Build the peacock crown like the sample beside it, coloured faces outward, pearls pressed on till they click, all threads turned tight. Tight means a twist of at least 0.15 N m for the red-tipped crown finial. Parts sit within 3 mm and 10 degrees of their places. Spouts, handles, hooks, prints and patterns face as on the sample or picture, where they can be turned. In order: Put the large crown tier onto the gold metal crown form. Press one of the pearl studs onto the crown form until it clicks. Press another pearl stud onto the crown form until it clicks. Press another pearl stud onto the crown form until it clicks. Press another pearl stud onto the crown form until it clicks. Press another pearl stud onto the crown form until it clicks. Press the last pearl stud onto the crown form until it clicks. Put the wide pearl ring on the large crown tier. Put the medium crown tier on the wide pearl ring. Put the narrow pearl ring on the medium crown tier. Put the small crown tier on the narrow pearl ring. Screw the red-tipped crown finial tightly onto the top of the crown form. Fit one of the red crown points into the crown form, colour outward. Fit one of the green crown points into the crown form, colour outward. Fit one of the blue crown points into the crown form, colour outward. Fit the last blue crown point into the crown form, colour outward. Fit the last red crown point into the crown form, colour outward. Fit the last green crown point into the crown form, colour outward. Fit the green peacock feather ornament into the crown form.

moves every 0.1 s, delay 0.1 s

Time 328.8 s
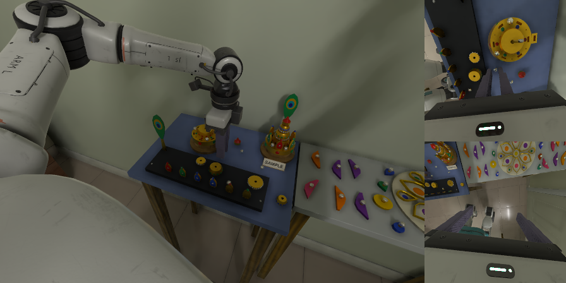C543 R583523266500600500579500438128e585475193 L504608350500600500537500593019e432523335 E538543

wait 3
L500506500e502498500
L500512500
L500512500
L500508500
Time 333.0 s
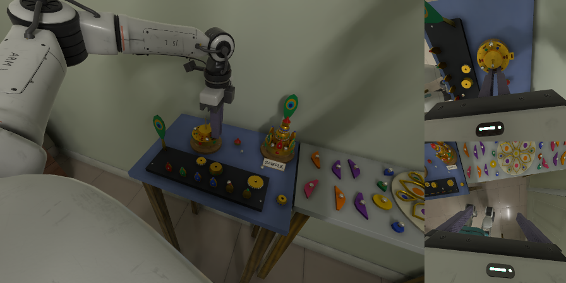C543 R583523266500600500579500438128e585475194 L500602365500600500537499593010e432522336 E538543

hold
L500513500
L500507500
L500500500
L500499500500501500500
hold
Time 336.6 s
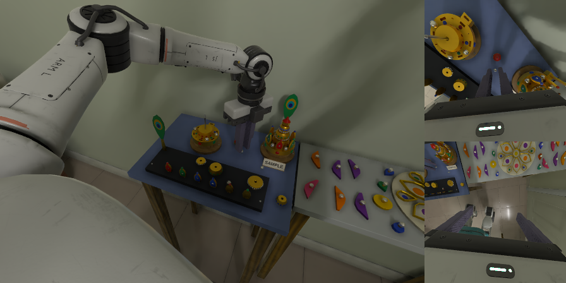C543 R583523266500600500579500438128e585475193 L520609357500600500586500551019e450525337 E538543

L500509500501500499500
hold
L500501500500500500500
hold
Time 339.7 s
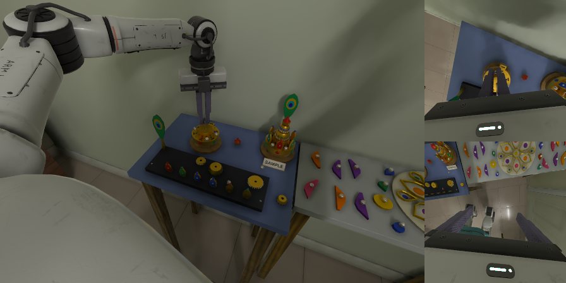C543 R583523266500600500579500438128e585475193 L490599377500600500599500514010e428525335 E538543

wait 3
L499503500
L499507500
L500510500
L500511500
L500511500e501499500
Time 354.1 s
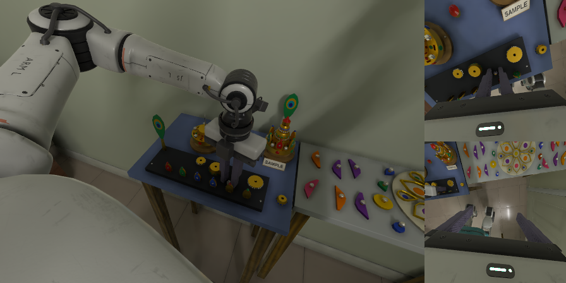C543 R583523266500600500579500438128e585475193 L508610325500600500580500440019e436525336 E538543

L500500500500500499481
hold
hold
hold
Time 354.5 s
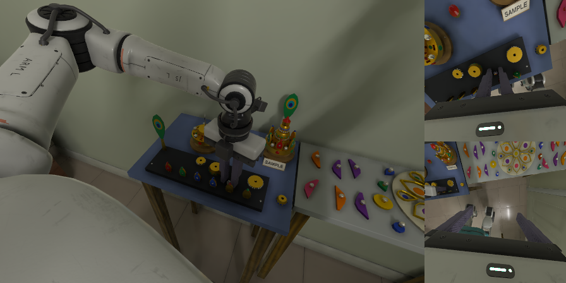C543 R583523266500600500579500438128e585475193 L508610325501600500580499440018e436525336 E538543

hold
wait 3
L500491500
L500482503
L497479517
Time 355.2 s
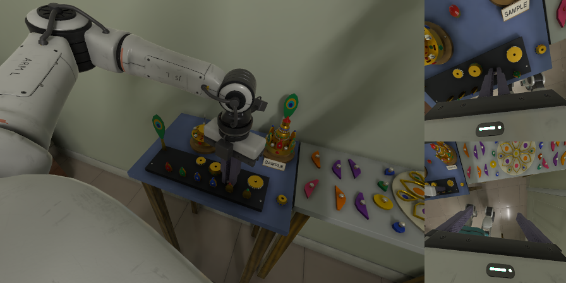C543 R583523266500600500579500438128e585475193 L508610325500600500580500440010e435524336 E538543

L494479534
L492482545
L491485549
L490487550
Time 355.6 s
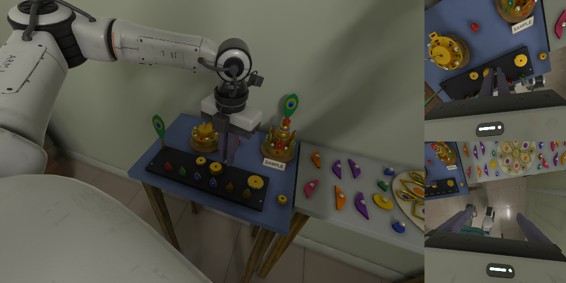C543 R583523266500600500579500438128e585475193 L506600335501600499580499440010e431523335 E538543

L490488550
L491488551e505496500
L492489550
L493500542
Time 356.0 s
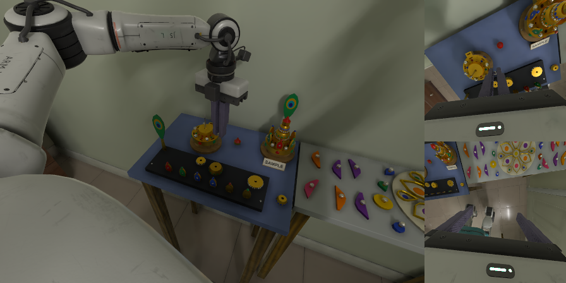C543 R583523266500600500579500438128e585475193 L501594360501600499580499440010e431523335 E538543

L494513532
L497517518
L499515506
L500508500
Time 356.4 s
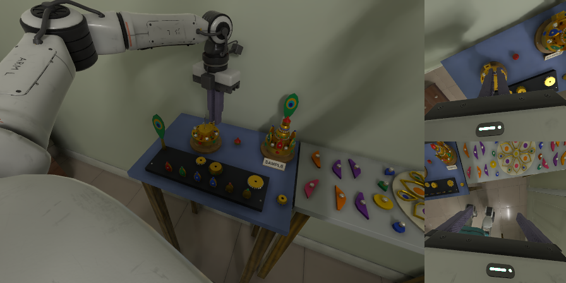C543 R583522266500600500579500438128e584475193 L499597374500600499580499440010e434525336 E538543

hold
L500500500
hold
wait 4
L500503500
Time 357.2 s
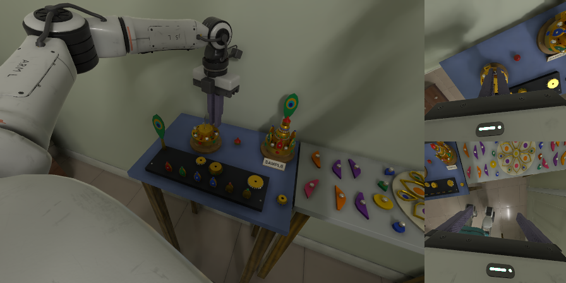C543 R583523266500600500579500438128e584475193 L499599374500600500580500440010e434526336 E538543

L500506500
L500509500500500501500
L500511500
L500511500
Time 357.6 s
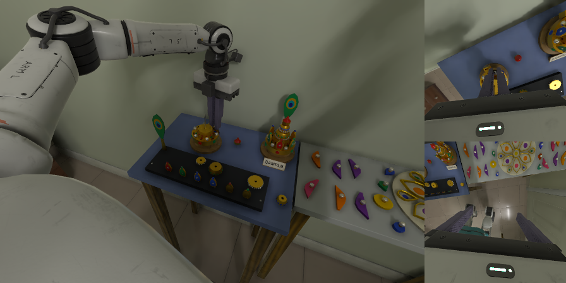C543 R583522266500600500579500438128e585475193 L499601374500600500580500440010e435526336 E538543

L500515500
L499515500500500500500
L500515500
hold
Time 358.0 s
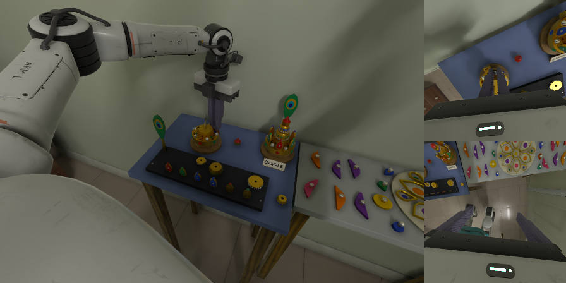C543 R583523266500600500579500438128e585475194 L499602375500600501580501440010e435527337 E538543

hold
L500507500
L500501500
L500499500
hold
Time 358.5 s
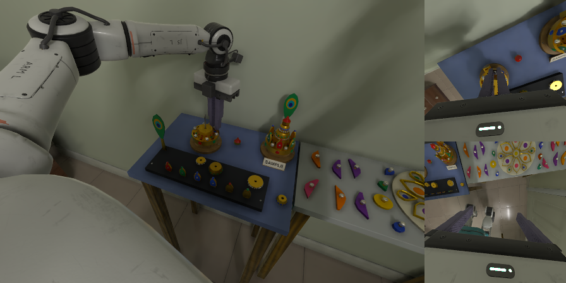C543 R583523266500600500579500438128e585475193 L499601374499600500580501440010e435527336 E538543

hold
hold
L500499500500500500510
L500499500500500500506
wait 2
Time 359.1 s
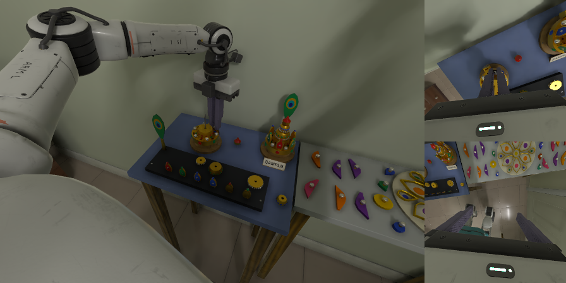C543 R583522266500600500579500438128e584475193 L499602374500600500580500440010e434527336 E538543

hold
hold
hold
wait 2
L500492500
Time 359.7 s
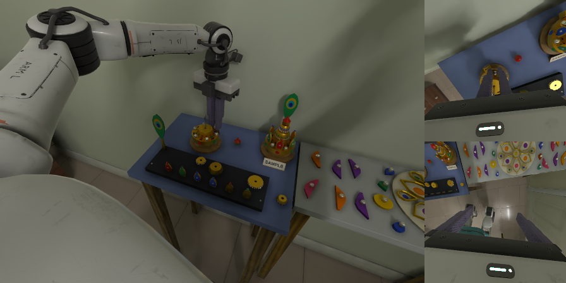C543 R583522266500600500579500438128e584475193 L499601374500600500580500440016e434527336 E538543

L501483499
L504474493500498500500e501487498
L508471485500494500531e500485497
L514485472500489500500e501490498
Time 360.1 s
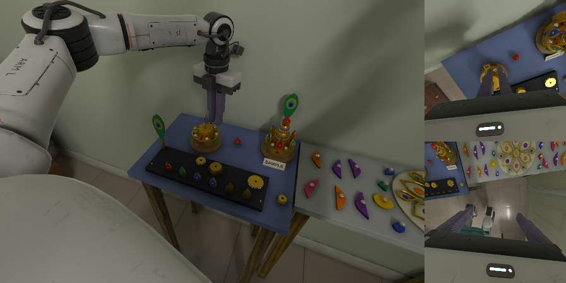C543 R583522266500600500579500438128e585475193 L499596374500600500580500440016e434524336 E538543

L520503461500486500500e505496500
L523512457499484500500e508498501
L524512457499483500500
L523513456500484500500
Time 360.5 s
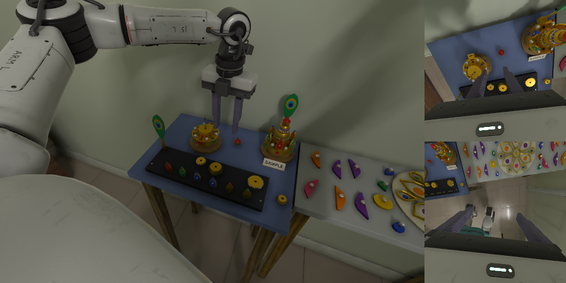C543 R583523266500600500579500438128e585475193 L506592360500600501589501455047e436521335 E538543

L523513456500484500500
L523512457499483499500
L523512458499483499500e523496499
L520512462499485500500
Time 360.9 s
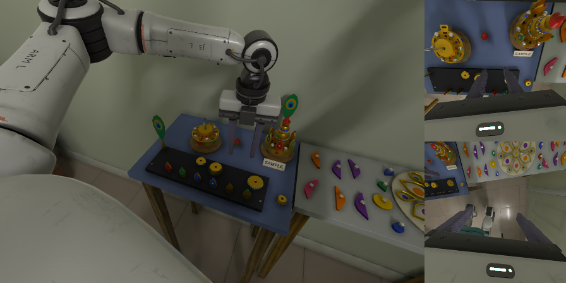C543 R583523266500600500579500438128e585475193 L517598341499600501598501479047e444521336 E538543

L516511469499488500500
L510511481499493499500
L505510492500497499500
L501507498
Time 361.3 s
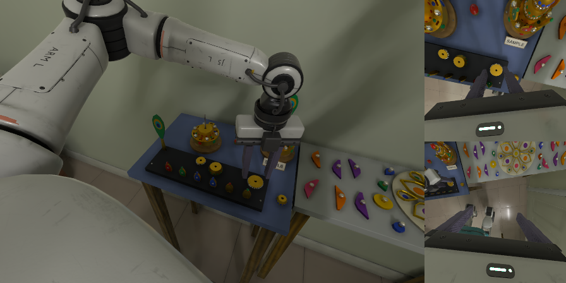C543 R583523266500600500579500438128e584475193 L525603325500600500600500500047e453520336 E538543

hold
hold
hold
hold
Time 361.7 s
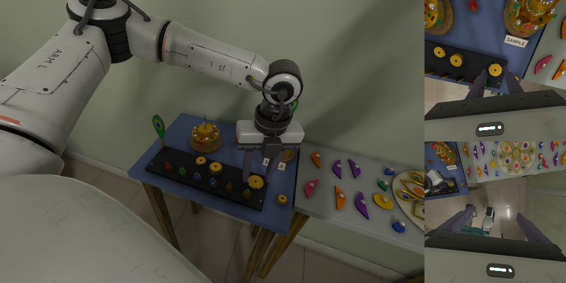C543 R583523266500600500579500438128e585475193 L526605324500600500600500501047e454520336 E538543

hold
hold
L500500501
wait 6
L500505500
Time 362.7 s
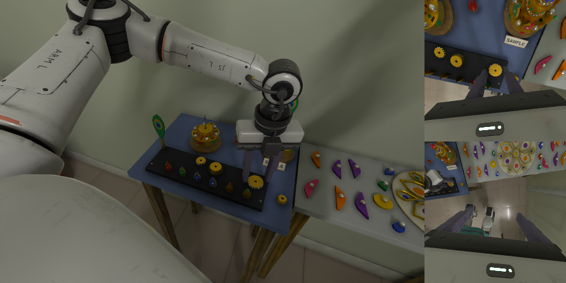C543 R583523266500600500579500438128e585475193 L526605325500600500600500501047e453520336 E538543

L501511500
L500511500
L500508500
hold
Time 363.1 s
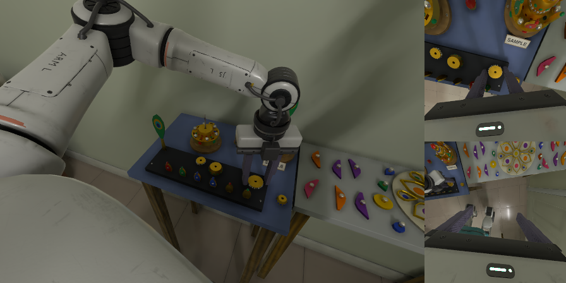C543 R583523266500600500579500438128e584475193 L526609325500600500600500501047e454522336 E538543

hold
L500500500500500500487
hold
hold
hold
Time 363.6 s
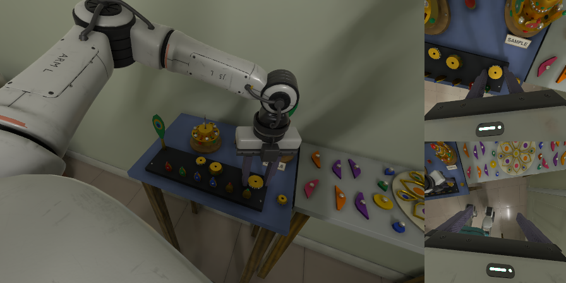C543 R583523266500600500579500438128e585475193 L526610325500600500600500501043e454522336 E538543

hold
hold
L500500500500500500495
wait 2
L500492500
L499483501
L494474507500497500500
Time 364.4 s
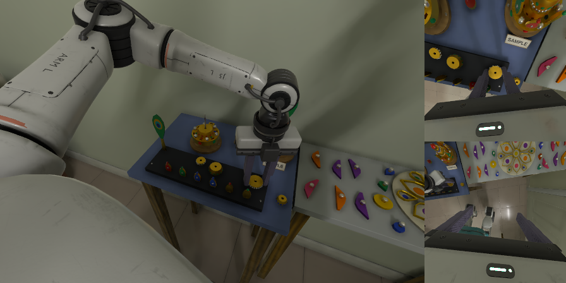C543 R583523266500600500579500438128e584475193 L526609325500600500600500501038e454522336 E538543

L487469515500493500500
L480472526499489500500e475489498
L474479534499486500500e471493498
L471483537500484500500e472498498
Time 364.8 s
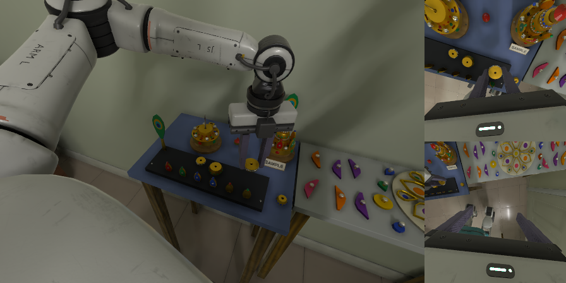C543 R583523266500600500579500438128e585475193 L520596332500600500599500511038e446517335 E538543

L470484537501484501500e473499497
L471483536501484501500e477498496
L471483537500484501500e479499496
L471483537500484500500e482499496
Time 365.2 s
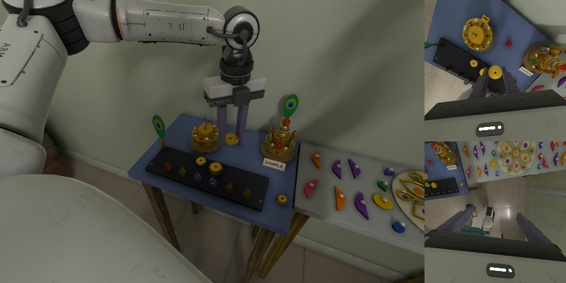C543 R583523266500600500579500438128e585475193 L509590346500600500595500532038e433517334 E538543

L471483536500485500500
L474485532501486501500
L479489527501488501500
L487498517501493501500
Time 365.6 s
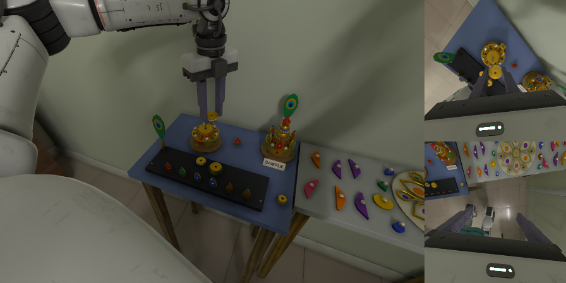C543 R583523266500600500579500438128e585475193 L495581363500600499583500556038e426517332 E538543

L494506508500497500500
L498506503
hold
hold
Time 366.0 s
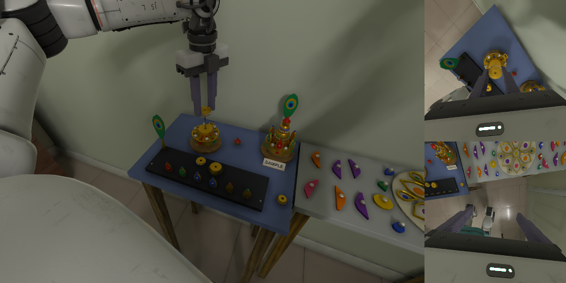C543 R583523266500600500579500438128e585475193 L491582368500600499579500562038e425518332 E538543

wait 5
L500503500
L500507500
L500509500
L500510500
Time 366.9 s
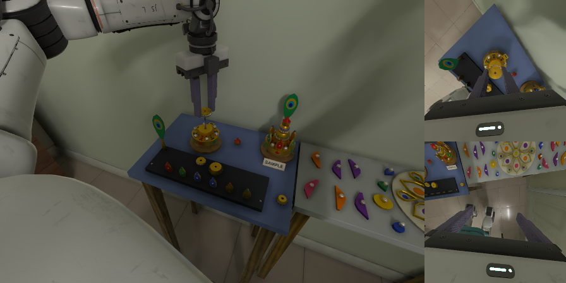C543 R583523266500600500579500438128e585475193 L491583368500600500579500561038e425518332 E538543

L500516500
L500523500
L500524500501500500500
L500521500
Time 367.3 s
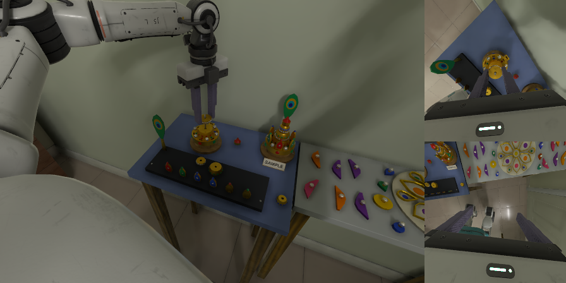C543 R583523266500600500579500438128e585475193 L491591368500600499579500562038e425521333 E538543

L500514500
L500508500
hold
L500501500
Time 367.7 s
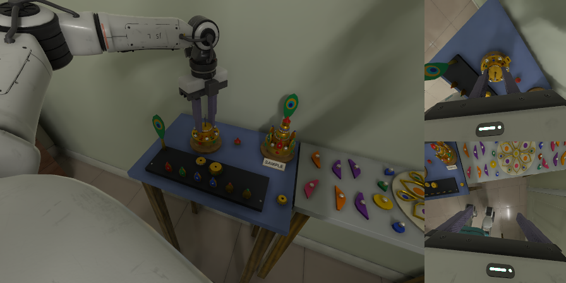C543 R583523266500600500579500438128e585475193 L491597368500600500579500561038e424523333 E538543

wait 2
L500501500500500500510
L500501500500500500506
hold
L500501500
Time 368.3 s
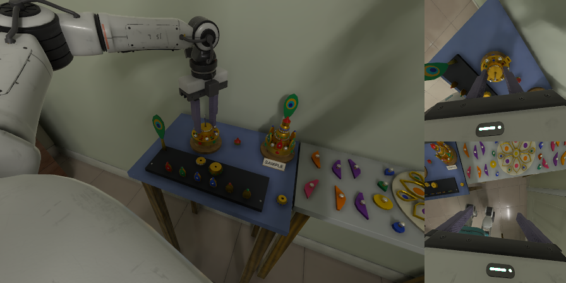C543 R583523266500600500579500438128e585475193 L491598368500600500579500561048e425523334 E538543

hold
hold
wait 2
L500493500e501494499
L500483500
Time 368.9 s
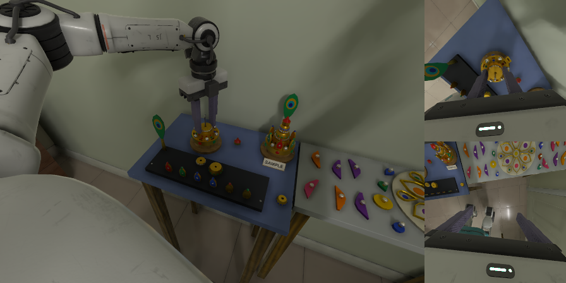C543 R583523266500600500579500438128e585475193 L491598368500600500579500561044e425523334 E538543

L500470499
L501463496500498500503
L505477483500492500500
L508497470499486500500
